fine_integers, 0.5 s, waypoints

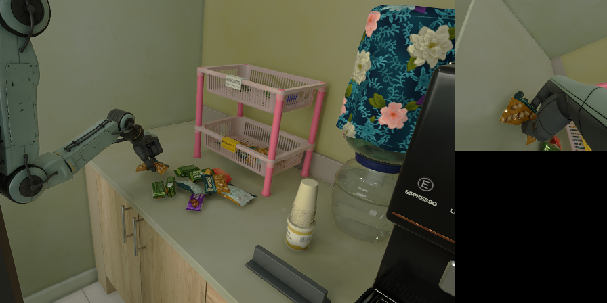R 506 20 52, 24 -34 -91, 83 56 1, 9, tips 20 32 148, 22 68 149, 8 53 81, -14 49 72. Base. Camera -292 -818 632, 77 49 -40, 56 -82 8
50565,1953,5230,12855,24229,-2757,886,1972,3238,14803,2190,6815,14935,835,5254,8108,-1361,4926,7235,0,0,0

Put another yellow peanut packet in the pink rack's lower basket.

50611,1909,9400,12865,24242,-2781,8,1948,4103,14739,2268,6034,14799,838,5332,7713,-1363,5119,6847,-1,0,-2
